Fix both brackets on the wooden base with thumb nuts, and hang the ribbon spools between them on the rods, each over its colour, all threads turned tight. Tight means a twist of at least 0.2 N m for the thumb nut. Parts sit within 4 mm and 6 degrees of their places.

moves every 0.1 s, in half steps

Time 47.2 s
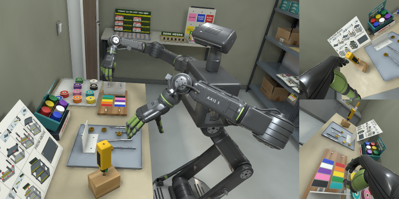C530 R455657580502600502473503404027t515526624i524567625m506568625r490540566l478539559e524625630 L509629417501600500599499517096t515512623i521394624m504394625r487393622l472396602e599595385

R473498402500530500500e465492473
R473498402500530500500e461494468
R473498402499528502500e458492461
R473500402499528502500
R472498403501530503500
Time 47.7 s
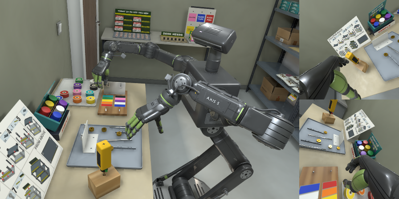C530 R447658554503600501449503414027t515526624i524567625m506567625r490540566l478539559e513623620 L508630417501600500599499517096t515512623i521394624m504394625r487393622l472396602e599595385

R471496401501530503500
R473498402501530503500
R472498403499530502500
R471498405499528502500
R472498403501528503500e459482416
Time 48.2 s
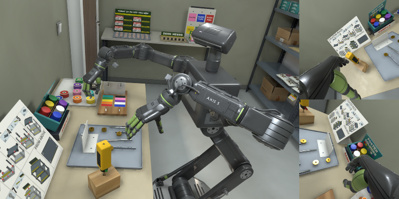C530 R438657527502600501428502431027t515526624i524567625m506568625r490540566l478539559e500620602 L509629417501600500599499517096t515512623i521394624m504394625r487393622l472396602e599595385

R472498403501530503500e463480410
R472498403499530502500e469482404
R475500410499528502500
R477502421501524503500
R484516447501516503500
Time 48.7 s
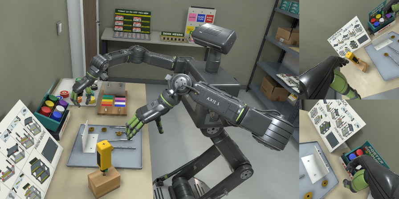C530 R431658501501600501412501452027t515526624i524567625m506568625r490540566l478539559e493616577 L509630417501600500599499517096t515512623i521394624m504394625r487393622l472396602e599596385

R493530474499508502500
R499524494499504502500
hold
hold
hold
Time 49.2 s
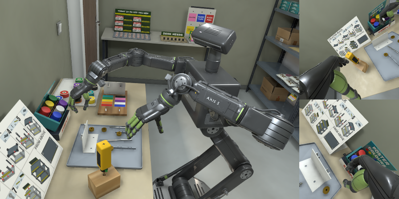C530 R430662497500600501410500456027t515526624i524567625m506568625r490540566l478539559e492618573 L509629417501600500599499517096t515512623i521394624m504394625r487393622l472396602e599595385

R502498501
hold
hold
R501498506
hold
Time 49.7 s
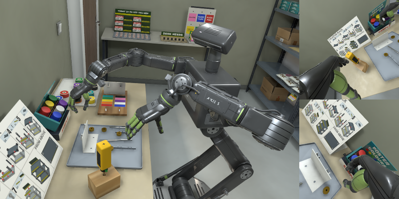C530 R429663497500600501410500456027t515526624i524567625m506568625r490540566l478539559e492618573 L509629417501600500599499517096t515512623i521394624m504394625r487393622l472396602e599596385

hold
hold
B500502499
B500507496
R502498501 B499515490
B498524484
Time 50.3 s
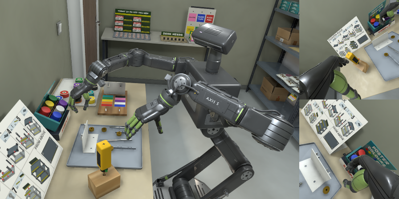C530 R430663498500600500410500457027t515526624i524567625m506568625r490540566l478539559e494618571 L508629416501600500599499516096t515512623i521394624m504394625r487393622l472396602e598596382

B498532479
B498539475
B498545471
B498551467
B498555464
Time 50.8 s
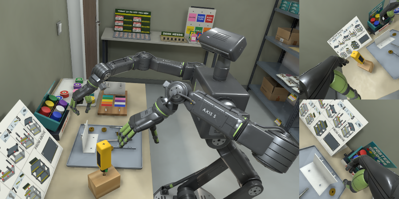C530 R433663492500600501406500466027t515526624i524567625m506568625r490540566l478539559e504618559 L503629403501600500600499506096t515512623i521394624m504394625r487393622l472396602e589596360

B498557462
B498559461
B497560461
B497559462
B498557463
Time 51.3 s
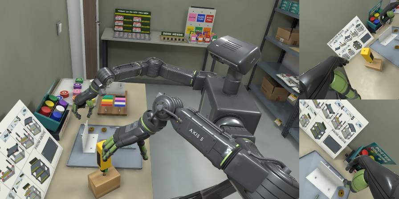C530 R438663483500600501402500480027t515526624i524567625m506568625r490540566l478539559e518618540 L493630384501600500600499491096t515512623i521394624m504394625r487393622l472396602e572596331

B498553465
B498549468
B498544471
B498537475
B498530480
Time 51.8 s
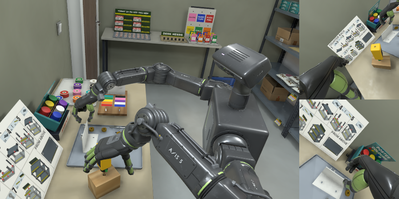C530 R440663476500600501400500492027t515526624i524567625m506568625r490540566l478539559e526618523 L484630372501600500598499480096t515512623i521394624m504394625r487393622l472396602e556595309

B499522486
B499514491
hold
hold
hold
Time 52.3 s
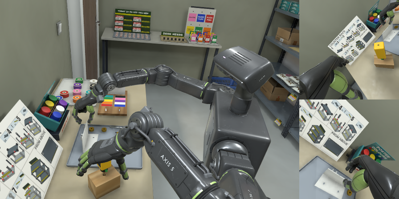C530 R440663474500600501400500494027t515526624i524567625m506568625r490540566l478539559e528618519 L481629369501600500597499477096t515512623i521394624m504394625r487393622l472396602e551595304

B500501500
R505500496
R505514496
R506532502499500502500
R506534506
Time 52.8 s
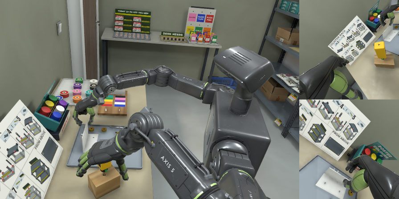C530 R441666474500600501400500494027t515526624i524567625m506568625r490540566l478539559e528620519 L481630368501600500597499477096t515512623i521394624m504394625r487393622l472396602e551596303

R504526505
R503512502
hold
hold
hold
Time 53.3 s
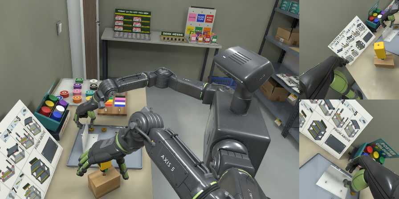C530 R441670474500600500400500494027t515526624i524567625m506568625r490540566l478539559e528622520 L481630368501600500597499477096t515512623i521394624m504394625r487393622l472396602e551596303

hold
hold
hold
hold
R503496502
R502496504
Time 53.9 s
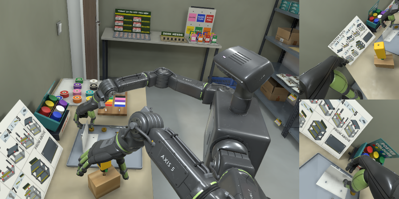C530 R441670474500600500400500494027t515526624i524567625m506568625r490540566l478539559e528622520 L481630368501600500597499477096t515512623i521394624m504394625r487393622l472396602e551596303

hold
hold
hold
R497518505498500499500t500504500i500495500m500495500
R493538507498498499500
R495542504t500504500i500495500m500495500
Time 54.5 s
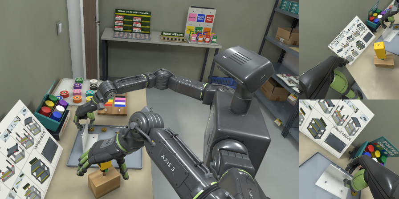C530 R440674475500600500400500494021t515529624i524564625m506564626r490540566l478539559e528625520 L481629368501600500597499477096t515512623i521394624m504394625r487393622l472396602e551596303

R499532502t501500500i500499500m500499500
R502518501t500505499i499497499m500497499r500500499
Rt500502500i500499500m500499500r500500499
Rt500504499i500497499m500497499l501500500
Rt501507498i500496499m500496498r500500497l501500498
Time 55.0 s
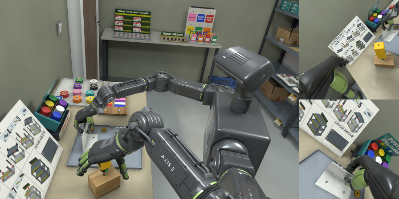C530 R440679475500600500400500494014t515533624i524561625m506561625r490540565l478539559e528627519 L481629368501600500597499477096t515512623i521394624m504394625r487393622l472396602e551596303

Rt500502500i500496500m500495500r500500501l501500500
Rt499501501m500497501r500500501
Rt499499502i500498501m500498502
Rt500501501i500496500m500496500
Rt500504500i500496500m500495500
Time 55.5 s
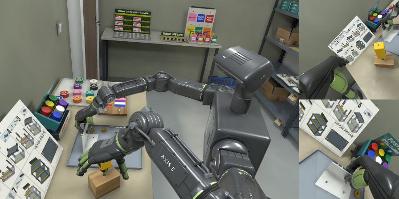C530 R440679475500600500400500494006t515535624i524556625m506556626r490540566l479539559e528627519 L481630368501600500597499477096t515512623i521394624m504394625r487393622l472396602e551596303

Rt500505500i500495500m500495500
Rt500505500i500496500
Rt500504499i500499500m500498499
Rt501510496i499497498m500496497r500500498l500500498
Rt502516493i498494497m499493495r500500497
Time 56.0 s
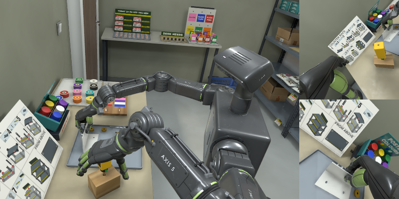C530 R440679475500600500400500494000t515538625i524553625m507552626r490540566l479539559e528627519 L481629368501600500597499477096t515512623i521394624m504394625r487393622l472396602e551596303

Rt502517493m499492495l500500497
Ri498492497m499491496r500500497
Rr500500497l501501498
Rl501501498
R503494502r500500497l501501498
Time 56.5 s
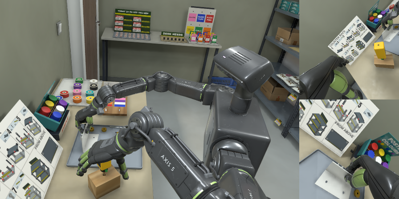C530 R440679475500600500400500494000t515539624i523552625m507552625r490540561l479540555e528627519 L481629368501600500597499477096t515512623i521394624m504394625r487393622l472396602e551596303

R503476502
R504452505500502500500r500501497l500500498e497472501
R508432517500510500500e503460507 Le500498500
R512426534500518500500r500501498l500500498e507458512
R517448551498528499500
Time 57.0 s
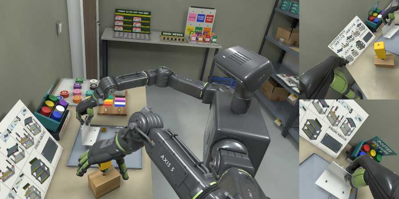C530 R441667479500600500400500501000t515539624i523552625m507552625r490541558l479541553e529620521 L481630368501600500597499477096t515512623i521394624m504394625r487393622l472396602e551596303

R519476562498534499500
R521494566499536497500r499501499l500501499
R521496566501536498500
R520496565501536498500
R520496565501536498500r500502499
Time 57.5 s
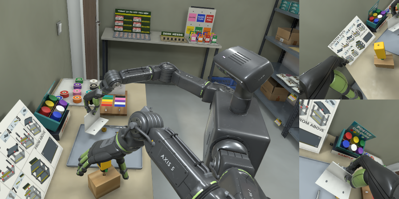C530 R446664496501600499406501533000t515539624i523552625m507552625r490542556l478542551e534618529 L481630369501600500597499477096t515512623i521394624m504394625r487393622l472396602e551596304

R520496565498536499500e514494519
R521498566498536499500e515490517
R523498565499536497500
R523500565499536497500
R520492565500536500500
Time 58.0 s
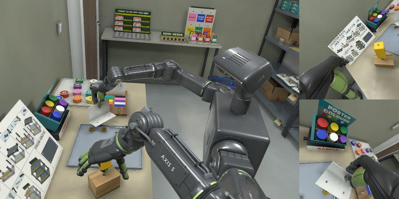C530 R451664513501600497422503563000t515539624i523552625m507552625r490543556l478542551e539617533 L481629369501600500597499477096t515512623i521394624m504394625r487393622l472396602e551596304

R521498566501536498500
R520498565501536498500
R520498565498536499500
R520496565498536499500
R521496564501536498500e507494504
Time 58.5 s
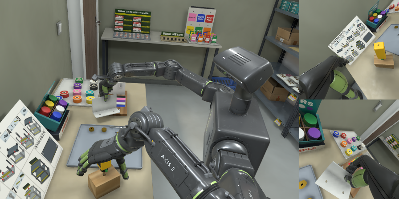C530 R456664531501600496448504585000t515539624i523552625m507552625r490543556l478542551e541617536 L481629369501600500597499477096t515512623i521394624m504394625r487393622l472396602e551596304

R521496564501536498500e503494502
R521496564498536499500e503496502
R520498565498536499500
R519496562501536498500
R519498555501532498500
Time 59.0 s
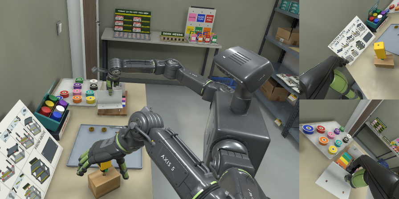C530 R461664548501600495480505598000t515539624i523552625m507552625r490543556l478542551e542617537 L481630369501600500597499477096t515512623i521394624m504394625r487393622l472396602e551596303

R517502544500524500500
R512512529500516500500
R506520516500508500500
R502514504
hold
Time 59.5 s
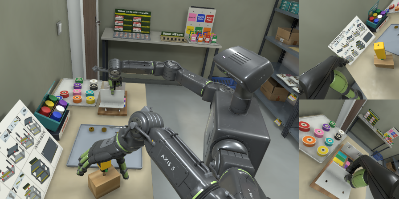C530 R463668555501600495493505600000t515539624i523552625m507552625r490543556l478542551e541619537 L481629369501600500597499477096t515512623i521394624m504394625r487393622l472396602e551596303

hold
hold
hold
hold
hold
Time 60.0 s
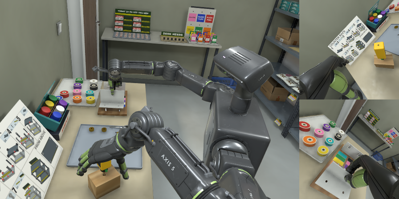C530 R463668555501600495493505600000t515539624i523552625m507552625r490543556l478542551e541619537 L481629369501600500597499477096t515512623i521394624m504394625r487393622l472396602e551596303

hold
hold
hold
hold
R507502497502498501500t501516494i499493497m499491495
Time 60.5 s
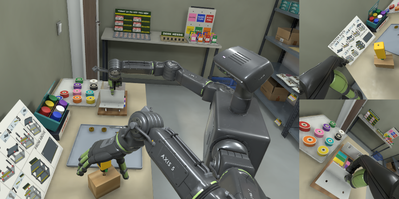C530 R463668555501600495493505600000t515539624i523552625m507552625r490543556l478542551e541619537 L481629369501600500597499477096t515512623i521394624m504394625r487393622l472396602e551596303

R509506494503494502500
R510508495505494503500
R508504495503494502500
R506502499
R503498499
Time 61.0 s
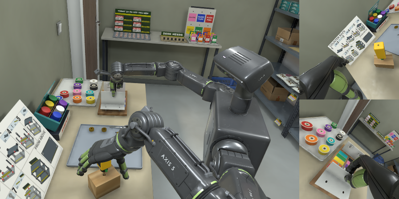C530 R464670554499600498488502599000t515539624i524552625m507551625r490543556l478542551e544620539 L481629369501600500597499477096t515512623i521394624m504394625r487393622l472396602e551596303

hold
hold
hold
hold
hold
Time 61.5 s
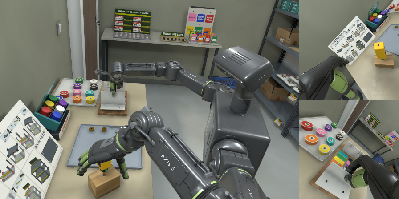C530 R464670554499600498488502599000t515539624i524552625m507551625r490543556l478542551e544620539 L481629369501600500597499477096t515512623i521394624m504394625r487393622l472396602e551596303

R503498499500502500500
R502502501
R502506501501502498500
R502508501
R503508499
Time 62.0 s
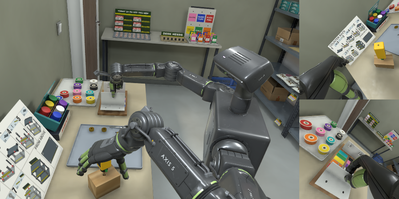C530 R464671554500600499490501599000t515539624i524552625m507551625r490543556l478542551e543621539 L481629369501600500597499477096t515512623i521394624m504394625r487393622l472396602e551596303

R503508499
R503508499
R503508499
R503508499
R503508499
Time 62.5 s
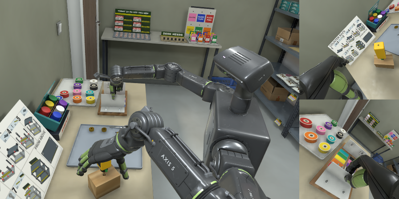C530 R464675554500600499490501599000t515539624i524552625m507551625r490543556l478542551e543622539 L481629369501600500597499477096t515512623i521394624m504394625r487393622l472396602e551596303

R503506499
R503504499
hold
R502496501
hold
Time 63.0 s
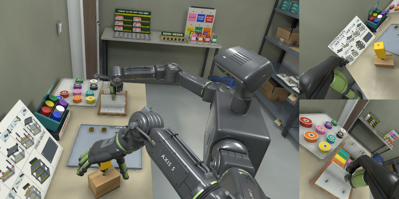C530 R464675554500600499490501599000t515539624i524552625m507551625r490543556l478542551e543623539 L481629369501600500597499477096t515512623i521394624m504394625r487393622l472396602e551596304

R503498499
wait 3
Rt501512496i498495498m499493496
R504498500t500504499i499498500m500498499
Rt500499500i500501500m500501500
Rt500497500i501503500m500503500
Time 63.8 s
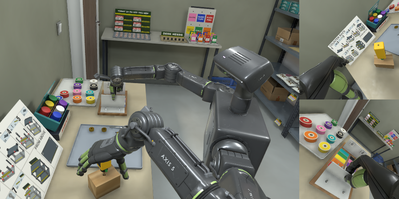C530 R464675554500600499490501599000t516538624i524553625m507552625r490543556l478542551e543623539 L481629369501600500597499477096t515512623i521394624m504394625r487393622l472396602e551596303

Rt500495500i501505500m500505500
Rt500486499i501511499m501517500r500498503l500498504
Rt500490500i500512500m500514500r500496505l500499503
Rt500494500i499510500m499509500r500499505l501498506
Rr500499503l501499504
